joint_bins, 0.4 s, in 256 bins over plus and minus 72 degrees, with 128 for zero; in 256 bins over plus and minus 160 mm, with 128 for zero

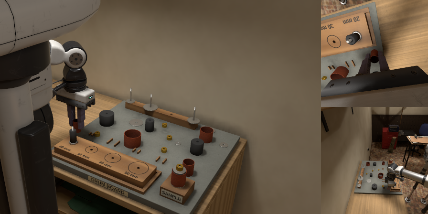R joints -87 100 96 127 86 79 141, 593 157 880, 1 0 -100, 0 100 0, 22. Torso joints 628. Base. Camera -163 -486 1455, 80 38 -46, 46 -89 7

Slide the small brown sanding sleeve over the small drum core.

119 136 110 140 112 135 124 49 128 128 128 128
